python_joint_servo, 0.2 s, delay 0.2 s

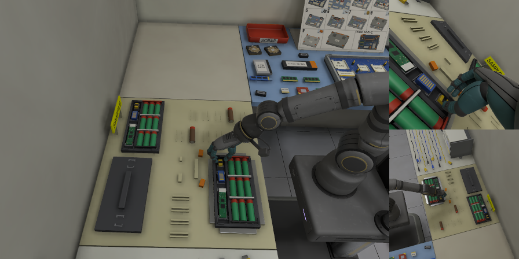R joints 29 -6 24 128 15 21 -17, 457 -7 842, 1 0 -100, 100 1 1, 18, tips 13 24 104, 20 54 105, 5 55 105. Torso joints 382. Base. Camera 566 480 1558, -3 -64 -76, -100 0 4
arm.servo_j([0.508, -0.101, 0.420, 2.227, 0.254, 0.363, -0.289])
arm.gripper.move(0.018)
arm.move_thumb(0.013, 0.024, 0.104)
arm.move_index(0.020, 0.054, 0.105)
arm.move_middle(0.005, 0.055, 0.105)
torso.move(0.382)
base.move(0.000, 0.000, 0.000)

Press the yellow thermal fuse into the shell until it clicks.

arm.servo_j([0.509, -0.069, 0.419, 2.196, 0.256, 0.318, -0.288])
arm.move_thumb(0.013, 0.024, 0.105)
arm.move_middle(0.006, 0.054, 0.105)
base.move(0.000, 0.000, 0.001)
